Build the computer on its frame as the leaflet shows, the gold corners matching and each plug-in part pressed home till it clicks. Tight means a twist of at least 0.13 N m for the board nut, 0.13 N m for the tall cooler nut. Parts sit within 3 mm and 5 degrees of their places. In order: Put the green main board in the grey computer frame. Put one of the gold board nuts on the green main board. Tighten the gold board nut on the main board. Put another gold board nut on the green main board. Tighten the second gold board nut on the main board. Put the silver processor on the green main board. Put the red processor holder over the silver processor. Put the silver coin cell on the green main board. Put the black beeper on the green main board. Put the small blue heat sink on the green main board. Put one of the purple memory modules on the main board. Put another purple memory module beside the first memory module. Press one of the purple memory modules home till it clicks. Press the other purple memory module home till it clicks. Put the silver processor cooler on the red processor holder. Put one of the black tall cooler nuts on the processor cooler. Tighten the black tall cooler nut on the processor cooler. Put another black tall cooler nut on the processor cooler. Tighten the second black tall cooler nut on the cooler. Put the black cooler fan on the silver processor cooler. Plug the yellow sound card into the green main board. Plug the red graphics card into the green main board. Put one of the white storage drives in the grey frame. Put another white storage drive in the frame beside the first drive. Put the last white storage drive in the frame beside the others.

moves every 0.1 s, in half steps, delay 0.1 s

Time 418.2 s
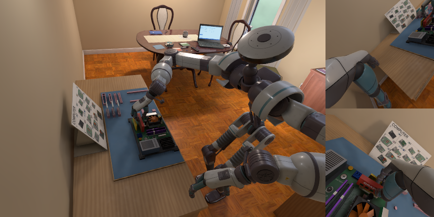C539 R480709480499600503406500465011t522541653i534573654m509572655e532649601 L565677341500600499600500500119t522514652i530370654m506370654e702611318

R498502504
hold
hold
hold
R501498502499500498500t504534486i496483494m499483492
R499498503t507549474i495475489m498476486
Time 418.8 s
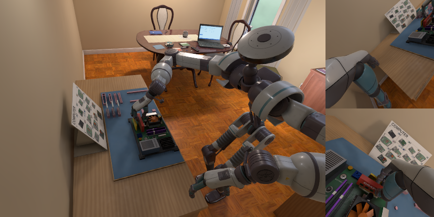C539 R480709480499600503406500465011t522541653i534573654m509572655e532649602 L565677341500600499600500500119t522514652i530370654m506370654e702611318

R499500503t507550473i495474488m498475486
Ri495473488
R503506501
R502510503m497474486
R503514505
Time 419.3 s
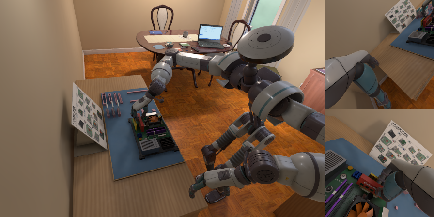C539 R480710480500600502406501465010t521542652i527573654m509572655e533649602 L565677341500600499600500500119t522514652i530370654m506370654e702611318

R503518505500502500500
R504524507
R504530507
R505536508
R507540510
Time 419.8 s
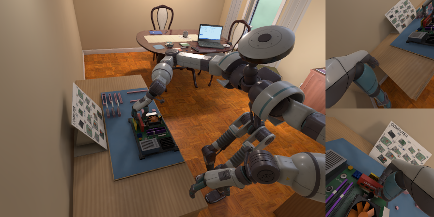C539 R480710480498600501406499465010t521543652i527573654m509573655e534650603 L565677341500600499600500500119t522514652i530370654m506370654e702611318

R505540508
hold
hold
R502528506
R499516503e496496498
R498508501
